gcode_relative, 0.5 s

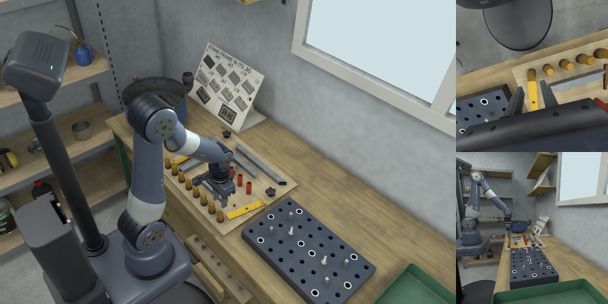R 365 17 126, 0 0 -100, 0 100 0, 35. Base. Camera -157 -660 1169, 46 56 -68, 78 -63 1

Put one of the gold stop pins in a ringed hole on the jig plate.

G91 G1 X-0.4 Y0.4 Z-21.4
